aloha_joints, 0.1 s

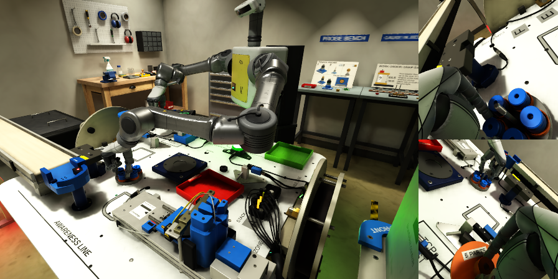R joints 61 53 -63 133 55 -65 40, 532 -45 118, 0 0 -100, 59 81 1, 11, tips 15 31 134, 16 69 135, 7 48 68, -11 47 60. L joints 40 62 -40 99 69 -57 3, 690 341 39, 0 1 -100, -82 57 1, 15, tips 15 -28 134, 16 -71 135, 7 -49 67, -12 -47 60. Torso joints 711. Base. Camera 563 1048 450, -24 -88 -40, -97 26 0
[0.696, 1.074, -0.693, 1.735, 1.211, -0.989, 0.058, 0.15, 0.015, -0.028, 0.134, 0.016, -0.071, 0.135, 0.007, -0.049, 0.067, -0.012, -0.047, 0.060, 1.063, 0.917, -1.107, 2.317, 0.952, -1.132, 0.701, 0.11, 0.015, 0.031, 0.134, 0.016, 0.069, 0.135, 0.007, 0.048, 0.068, -0.011, 0.047, 0.060, 0.711, 0.000, 0.000, 0.000]

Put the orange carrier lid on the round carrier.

[0.693, 1.074, -0.693, 1.735, 1.209, -0.987, 0.058, 0.14, 0.015, -0.029, 0.134, 0.016, -0.072, 0.135, 0.006, -0.049, 0.068, -0.012, -0.047, 0.060, 1.108, 0.818, -1.125, 2.242, 0.941, -1.159, 0.721, 0.00, 0.017, 0.047, 0.130, 0.019, 0.053, 0.130, 0.007, 0.048, 0.068, -0.011, 0.047, 0.060, 0.711, 0.000, 0.000, 0.000]
